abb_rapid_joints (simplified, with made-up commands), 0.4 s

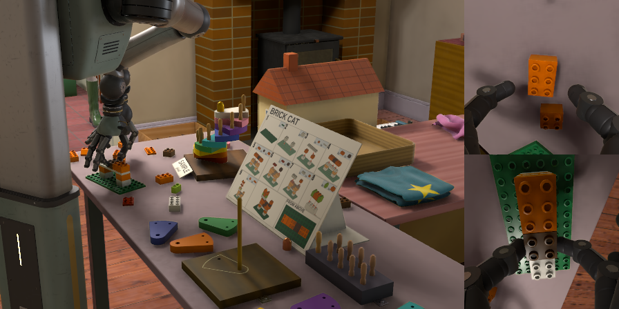R joints 77 -11 -118 91 -62 -10 28, 319 110 72, -6 2 -100, -95 29 6, 25, tips 0 -23 144, 23 79 145, 0 20 145, -23 78 145. L joints 80 32 -121 83 -57 -4 -100, 512 247 48, -4 5 -100, 47 -88 -6, 54, tips 0 36 145, 23 -103 129, 0 -35 146, -23 -101 131. Torso joints 863. Base. Camera -1201 -1186 757, 82 47 -32, 50 -87 -1
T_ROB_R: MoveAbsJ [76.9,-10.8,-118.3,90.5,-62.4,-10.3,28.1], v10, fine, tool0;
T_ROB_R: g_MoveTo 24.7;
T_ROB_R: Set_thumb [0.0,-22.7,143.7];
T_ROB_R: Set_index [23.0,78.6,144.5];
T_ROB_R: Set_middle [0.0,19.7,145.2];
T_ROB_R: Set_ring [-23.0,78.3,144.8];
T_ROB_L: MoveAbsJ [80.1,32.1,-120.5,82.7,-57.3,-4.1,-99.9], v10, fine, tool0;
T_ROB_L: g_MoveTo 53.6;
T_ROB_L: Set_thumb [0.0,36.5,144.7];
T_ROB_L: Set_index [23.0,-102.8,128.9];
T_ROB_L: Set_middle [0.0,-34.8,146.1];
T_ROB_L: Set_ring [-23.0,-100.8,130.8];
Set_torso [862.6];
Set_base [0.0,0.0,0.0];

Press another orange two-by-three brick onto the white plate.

T_ROB_R: MoveAbsJ [76.0,-11.0,-119.1,89.0,-61.6,-10.4,27.0], v20, fine, tool0;
T_ROB_R: g_MoveTo 9.8;
T_ROB_R: Set_thumb [0.0,1.9,133.2];
T_ROB_R: Set_index [23.0,78.3,144.6];
T_ROB_R: Set_middle [0.0,-15.5,127.4];
T_ROB_R: Set_ring [-23.0,77.6,145.4];
T_ROB_L: MoveAbsJ [80.1,32.1,-120.5,82.4,-57.3,-3.8,-100.1], v10, fine, tool0;
T_ROB_L: g_MoveTo 53.2;
T_ROB_L: Set_thumb [0.0,36.3,144.8];
T_ROB_L: Set_index [23.0,-103.6,128.9];
T_ROB_L: Set_middle [0.0,-34.5,146.1];
T_ROB_L: Set_ring [-23.0,-103.2,128.5];
Set_base [0.0,0.1,0.0];
